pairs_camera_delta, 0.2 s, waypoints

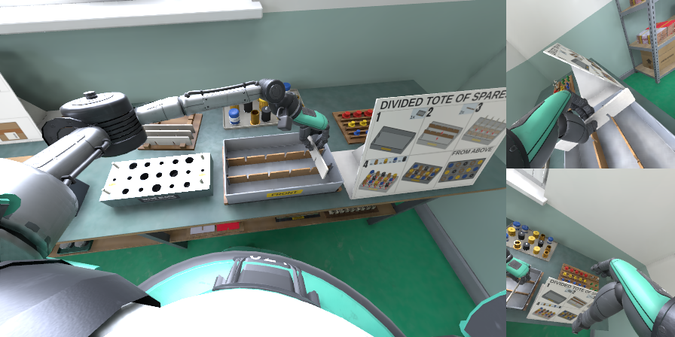R 361 -227 127, 2 52 85, 14 -85 52, 96, tips 15 -12 123, 21 106 124, 4 106 125, -13 107 122, -28 104 102. L 182 -66 517, 21 62 75, -98 15 14, 0, tips 17 -43 122, 22 -57 124, 4 -56 124, -10 -40 66, -22 -39 60. Base. Head 8 53. Camera 520, -1 -53 -85

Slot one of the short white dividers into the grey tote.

R: position x=+0 y=+0 z=+0 | L: position x=+0 y=+8 z=+10 thumb thumb_x=+2 thumb_y=-15 thumb_z=-7 index index_x=-1 index_y=+8 index_z=-3 middle middle_x=+0 middle_y=+6 middle_z=-3 ring ring_x=+0 ring_y=+0 ring_z=-1 little little_x=+1 little_y=+0 little_z=-1
